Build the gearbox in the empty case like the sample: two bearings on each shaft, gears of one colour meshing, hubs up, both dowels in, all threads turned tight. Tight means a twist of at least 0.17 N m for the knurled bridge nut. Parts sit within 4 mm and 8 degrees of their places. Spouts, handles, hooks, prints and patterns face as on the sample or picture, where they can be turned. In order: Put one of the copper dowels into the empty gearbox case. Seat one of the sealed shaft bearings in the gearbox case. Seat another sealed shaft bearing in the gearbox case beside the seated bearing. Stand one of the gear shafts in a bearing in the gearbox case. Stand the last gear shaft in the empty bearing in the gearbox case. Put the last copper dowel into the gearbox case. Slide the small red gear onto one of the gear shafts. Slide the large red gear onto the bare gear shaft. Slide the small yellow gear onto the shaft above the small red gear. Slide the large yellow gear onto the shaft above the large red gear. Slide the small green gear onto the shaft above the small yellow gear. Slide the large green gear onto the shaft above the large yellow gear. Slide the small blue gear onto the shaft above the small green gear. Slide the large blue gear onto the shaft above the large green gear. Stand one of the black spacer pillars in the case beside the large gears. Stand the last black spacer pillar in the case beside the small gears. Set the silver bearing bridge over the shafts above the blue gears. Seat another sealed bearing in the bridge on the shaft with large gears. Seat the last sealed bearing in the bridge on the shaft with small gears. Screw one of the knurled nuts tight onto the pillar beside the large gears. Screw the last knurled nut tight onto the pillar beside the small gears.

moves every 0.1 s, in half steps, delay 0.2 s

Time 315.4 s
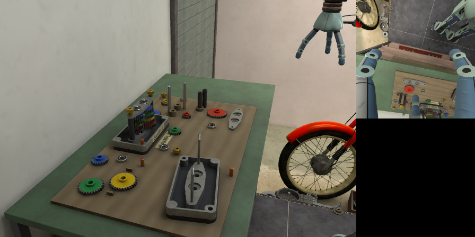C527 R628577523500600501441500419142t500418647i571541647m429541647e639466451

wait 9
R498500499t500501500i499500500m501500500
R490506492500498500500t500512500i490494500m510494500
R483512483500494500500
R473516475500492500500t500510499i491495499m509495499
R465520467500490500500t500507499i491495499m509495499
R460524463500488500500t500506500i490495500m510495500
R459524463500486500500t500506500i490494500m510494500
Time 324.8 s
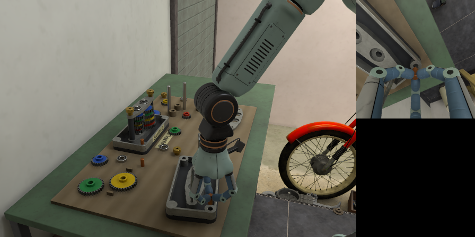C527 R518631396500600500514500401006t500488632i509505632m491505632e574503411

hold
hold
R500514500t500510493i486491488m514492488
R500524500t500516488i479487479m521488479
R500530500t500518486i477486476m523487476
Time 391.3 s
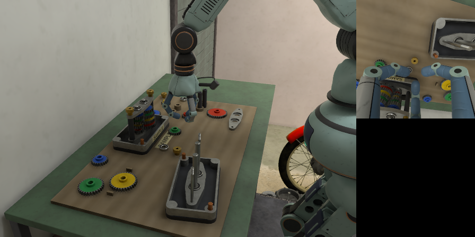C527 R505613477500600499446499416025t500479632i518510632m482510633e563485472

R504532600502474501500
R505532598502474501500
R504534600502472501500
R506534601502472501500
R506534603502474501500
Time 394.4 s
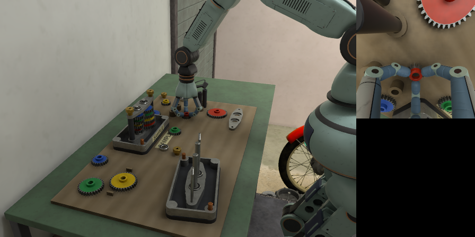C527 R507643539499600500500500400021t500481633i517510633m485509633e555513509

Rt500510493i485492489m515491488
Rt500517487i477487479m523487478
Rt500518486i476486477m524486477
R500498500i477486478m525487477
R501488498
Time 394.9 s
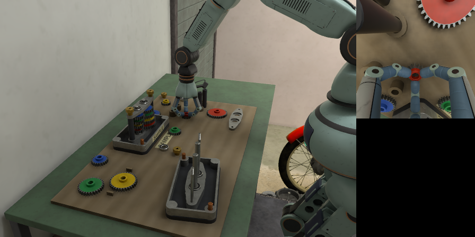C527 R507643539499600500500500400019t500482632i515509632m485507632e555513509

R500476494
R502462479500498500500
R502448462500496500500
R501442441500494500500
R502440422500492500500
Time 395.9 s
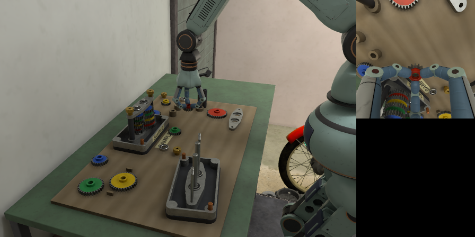C527 R509621510498600501510501400019t500482632i515510632m485508632e561490490

R504464401499490497500
R504464401498490499500
R505466403498492499500
R504468401500490500500
R504470401500490500500
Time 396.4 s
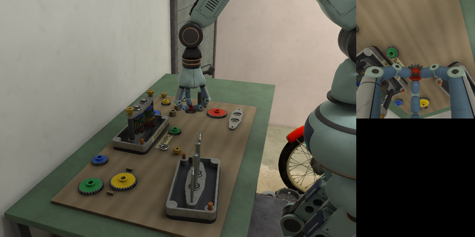C527 R510611483499600500518501402019t500482632i515510632m485508632e567481476

R504472401498492499500
R504472401498492499500
R504476401498490499500
R502480400498490499500
R503486398500490500500
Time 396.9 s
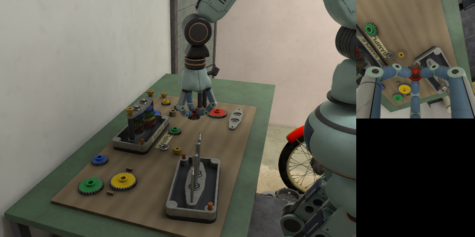C527 R511603455499600501527501404019t500482632i515510632m485508632e571477463

R503496403500490500500i478484478m526488477
R503512426498492499500
R501526453
R500520478
R500506494
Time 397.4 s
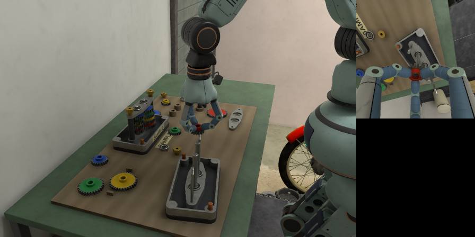C527 R512604433499600501534501406019t500482632i515509632m485508632e570479453

R502500501
hold
R500502500
R500512500
R501524503
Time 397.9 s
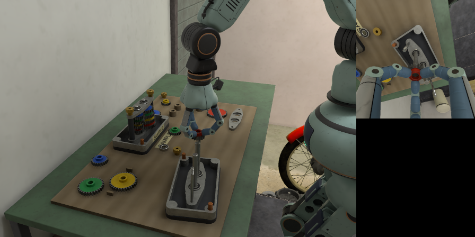C527 R512605432499600500534500406019t500482632i515509632m485508632e569479452

R501524503
R500518500
R500510500
Ri479483478m526489477
hold
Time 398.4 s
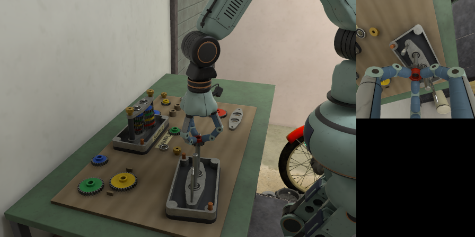C527 R512610432499600500534500406019t500482632i515509632m485508632e566482452

hold
R500532500
R500566500
R500588500
R501592498
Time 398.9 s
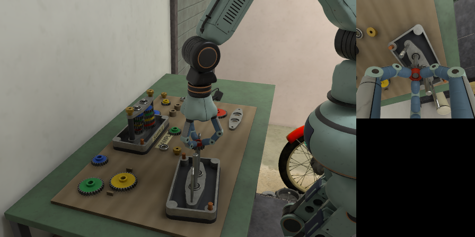C527 R512618433499600500534500406019t500482632i515509632m486508632e563486451

R503572499500498500500
R502546501
R500520500
R500506500
hold
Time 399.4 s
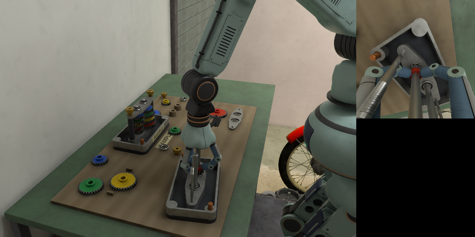C527 R512634432499600500535500406019t500482632i515509632m486508632e554496448

hold
Rt500510493i487491490m515494490
R500498500t500501500i499500500m501500500
Rt500498500i502501500m498501500
R500492500t500495500i503502500m496502500
R500470500t500492500i506503499m493504499
R500444500t500494500i505503500m494504500
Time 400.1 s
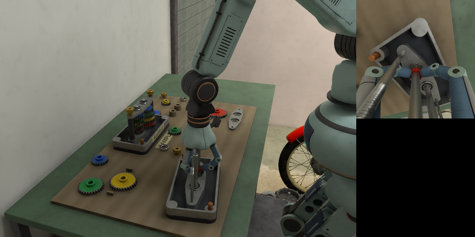C527 R512634432499600500535500406022t500481632i517510632m484509633e555496448

R502418501
R502402501m498501501
R500400500
R500408504
R505430526501502498500
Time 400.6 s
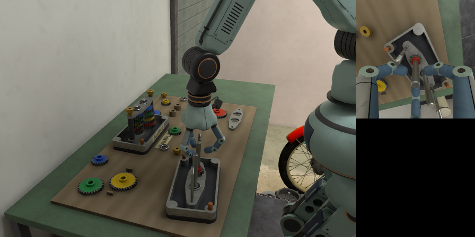C527 R513614432499600500535500406035t500474632i522512632m478513632e566482452

R512458552501504498500
R519484578500506500500
R523504597500506500500
R525516602500506500500
R527522602501506498500
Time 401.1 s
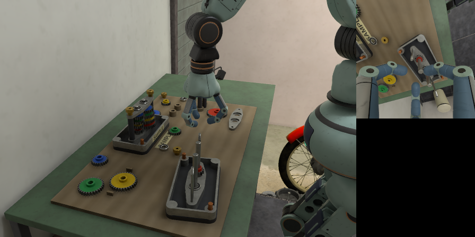C527 R516601446499600500531500405035t500474632i522513632m478513633e575474461

R526526600501506498500
R524530599500506500500
R526532600502506501500
R524532599502506501500
R525534597500506500500
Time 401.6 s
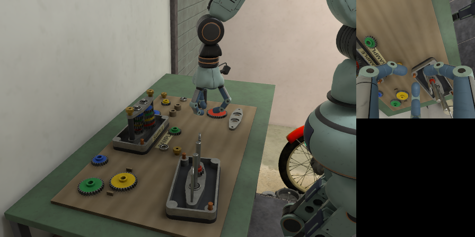C527 R523609477499600499525500403035t500474632i522513632m478513633e574475473

R524534599500506500500
R525534597503506499500
R524536599503506499500
R525536597502506501500
R524534599502508501500
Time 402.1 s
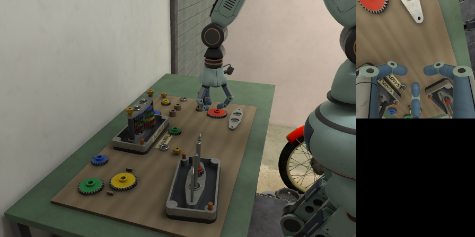C527 R529617501500600499520499402035t500474632i522513632m478513633e571480488

R522534598502506501500
R523534597500506500500
R526534595500506500500
R524534593502506501500
R520530581502506501500
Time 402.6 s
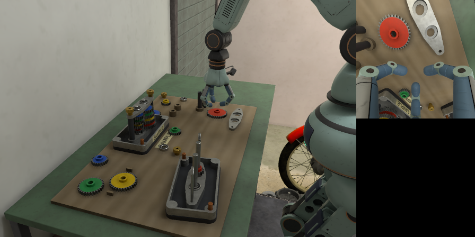C527 R536627529499600499514499401035t500474632i522513632m478513633e571489505

R515522561
R509512533
hold
R500500500
hold
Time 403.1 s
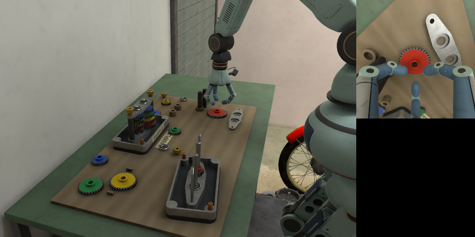C527 R540633545499600499511499401035t500474632i522513632m478513633e572495514

R498504499
R498524499501502498500
R497544501503502497500
R497548501
R499538502
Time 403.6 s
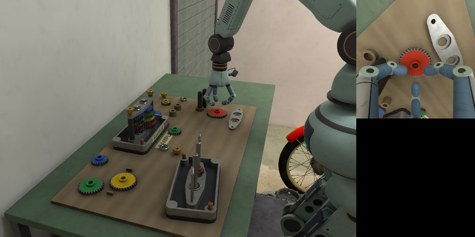C527 R540636545500600500510500401035t500474632i522513632m478513633e569499515

R502520501
hold
hold
R500500500
Rt500506501i496498501m504497500
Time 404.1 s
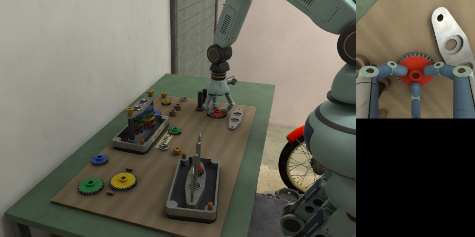C527 R540643545500600501510501401035t500474632i522513632m478513633e567502517

hold
Rt500505500i496498500m505497500
Rt500504500i495497500m505498500
Ri495497500m505498500
Rt500503500m505497500
Rt500499499i499499499m501499499
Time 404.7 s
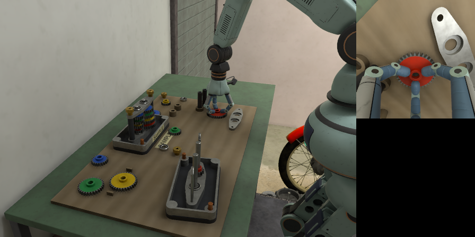C527 R540643545500600501510501401023t500481633i517510633m484510633e567502517

Rt500507495i489493492m511494492
Rt500513490i481489484m518490484
Rt500514490i481489484m518489484
R500498500t500513491i481490485m518490485
R499488497t500513492
R497474490t500514491i480489484m518489485
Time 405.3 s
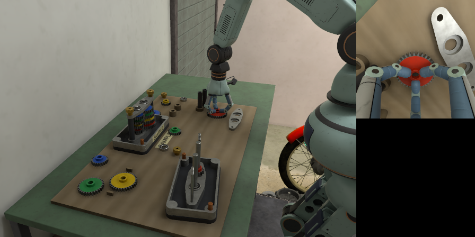C527 R540643545500600501510501401019t500482632i516508632m486508632e567502517

R494456472500498500500t500516489i477488481m520487482
R487440450t500517487i475487478m522486479
R483436427500496500500t500518486i474487476m523486477
R479442410500494500500
R477450403498494499500
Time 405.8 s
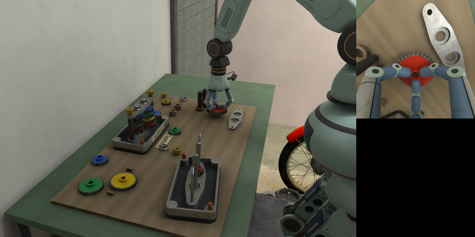C527 R538633537500600501511501401018t500482632i516508633m486508632e569492507

R476454401498494499500
R477458399500496500500
R475460396500496500500
R475464398498494499500
R474464396498494499500
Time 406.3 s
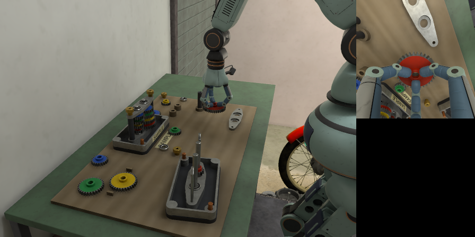C527 R531619507500600502517501401018t500482632i516508633m486509632e571481489

R476466394497494501500
R475468396499494502500
R474468396500494500500
R474470396498494499500
R474472396498494499500
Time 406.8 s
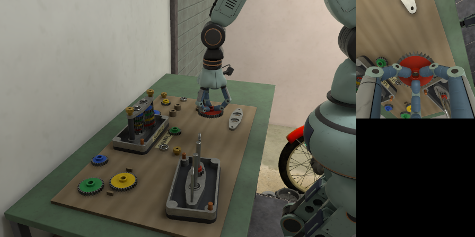C527 R525611481500600502522502403018t500482632i516508633m486509632e573476473

R472472393498494499500
R472474393497494501500
R472476393499494502500m523485477
R472478393500494500500
R472480393498494499500
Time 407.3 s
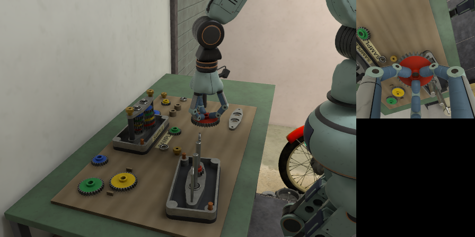C527 R518604452500600501528501404018t500482632i516508633m486509632e573475460

R472488393497494501500
R475496398
R481512420500496500500
R487524446
R493518474
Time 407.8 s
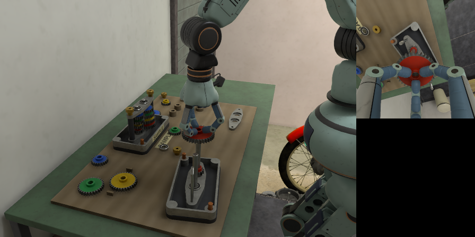C527 R511602423499600501532501405018t500482632i516508633m486508632e569480447

hold
R500498500
hold
R500500500
R503508499500498500500
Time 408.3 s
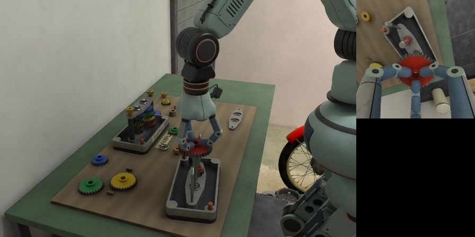C527 R510605418500600501533501406018t500482632i516508633m486508632e567483445

R503518499502498501500
R503522499i474488475m522484478
R500518500502500501500
R500508500
hold
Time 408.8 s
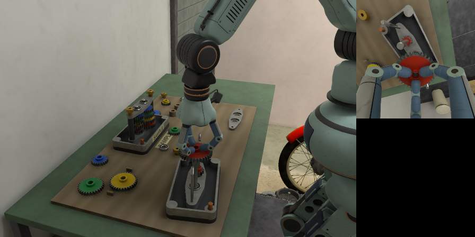C527 R510609418499600502534502406018t500482632i516508633m486508632e565485444

hold
R502520501
R500546500
R500568500
R499576502
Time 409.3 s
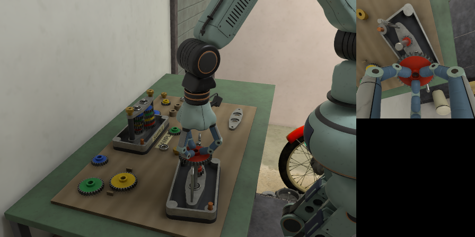C527 R510614418499600503534503406018t500482632i516508633m486508632e562488442

R499566502499498502500
R500546500499496502500
R500526500500492500500
R502516501500488500500
R500510500500486500500
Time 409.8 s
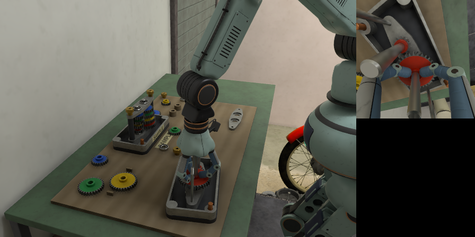C527 R510632418499600502537503407018t500482632i516508632m486508632e555498440

R500508500500488500500
R500504500500492500500
hold
hold
R502500501t500514490i479490482m518487484
